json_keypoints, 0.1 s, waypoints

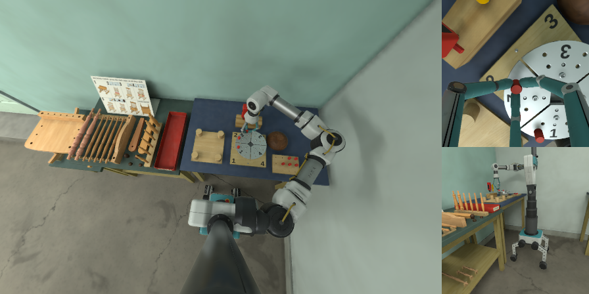R 537 -123 973, -2 0 -100, -97 -26 2, 12, tips 0 -11 199, 11 7 199, -11 7 199. Base. Camera 65 -1 1852, 36 4 -93, 11 -99 0
{"arm": {"points": [539.9, -122.5, 1092.6, 552.3, -118.6, 972.3, 521.8, -126.8, 973.0], "thumb": [0.0, -10.5, 198.8], "index": [10.9, 6.8, 199.4], "middle": [-11.4, 6.7, 199.5]}, "base": [0.0, 0.0, 0.000]}

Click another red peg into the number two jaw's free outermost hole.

{"arm": {"points": [542.1, -122.0, 1085.3, 552.6, -118.2, 964.7, 521.5, -126.5, 966.1], "thumb": [0.0, 8.2, 191.3], "index": [-13.9, -8.2, 188.1], "middle": [12.8, -7.1, 188.6]}, "base": [0.0, -0.1, 0.000]}
